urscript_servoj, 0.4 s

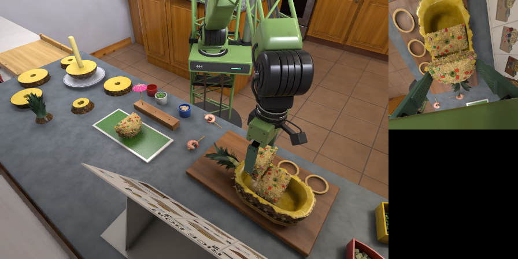R joints -11 44 74 0 62 -46, 983 179 161, 1 0 -100, 84 -54 1, 99. Torso joints 580. Base. Camera 1417 64 650, -72 -9 -69, -12 99 -1
servoj([-0.1919, 0.7631, 1.2956, -0.0024, 1.0778, -0.8104])
rq_move(13)
set_torso([0.580])
set_base([0.000, 0.000, 0.0000])

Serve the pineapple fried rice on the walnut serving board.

servoj([-0.1920, 0.7834, 1.3083, -0.0019, 1.0534, -0.8100])
rq_move(37)
set_base([0.000, 0.000, -0.0001])
